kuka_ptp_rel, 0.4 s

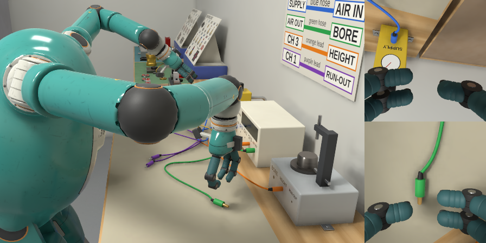R joints 84 73 -70 112 91 -83 8, 446 -242 59, 1 1 -100, 65 76 2, 23, tips 0 -21 130, 12 19 130, -12 19 131. L joints 65 105 -52 138 50 -68 -6, 467 384 173, 70 23 -68, -28 96 4, 23, tips 0 20 129, 12 -20 131, -12 -19 130. Torso joints 463. Base. Camera 236 -1039 512, 13 93 -34, 99 -13 2

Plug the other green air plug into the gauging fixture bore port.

R: PTP_REL {A1 -4.72, A2 -1.65, A3 -1.96, A4 0.38, A5 -5.27, A6 4.15, A7 1.79}
R: GRIP(22.5)
L: PTP_REL {A1 -0.02, A2 0.03, A3 -0.01, A4 -0.01, A5 0.00, A6 0.05, A7 0.00}
